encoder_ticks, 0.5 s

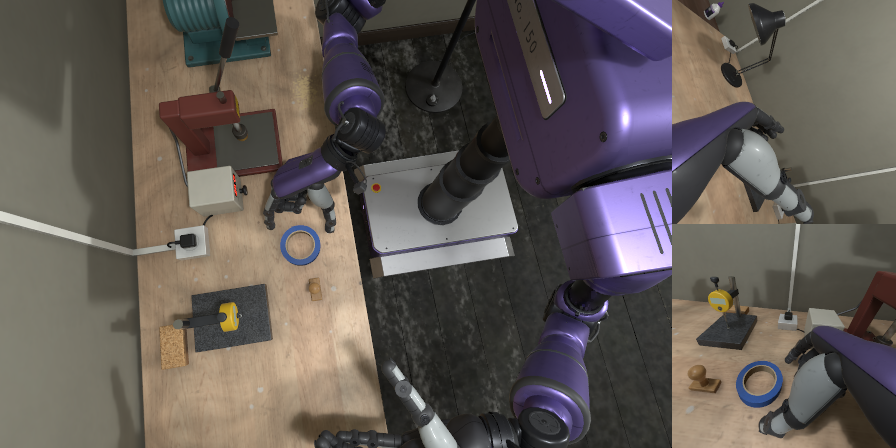R joints 48 13 -74 117 9 -90 105, 614 147 910, 10 49 -87, 98 -21 0, 95, tips 26 -1 218, 26 165 220, 11 76 130, -17 70 116, -37 69 104. L joints -16 13 54 139 77 -59 76, 538 579 1212, 70 -70 12, -70 -66 28, 168, tips 26 19 216, 37 -182 218, 7 -183 219, -22 -184 213, -49 -181 180. Torso joints 521. Camera 551 392 1947, -4 -22 -98, -99 16 0
2589,2192,1206,3375,2147,1027,3239,95,26,-1,218,26,165,220,11,76,130,-17,70,116,-37,69,104,1867,2199,2658,3632,2926,1382,2918,168,26,19,216,37,-182,218,7,-183,219,-22,-184,213,-49,-181,180,521

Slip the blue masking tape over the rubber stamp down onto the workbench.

2597,2149,1197,3332,2138,1031,3246,95,26,-1,218,26,165,220,11,76,130,-18,70,115,-37,69,104,1868,2200,2659,3633,2925,1381,2920,168,26,18,216,37,-182,218,7,-183,219,-22,-184,213,-49,-181,180,520
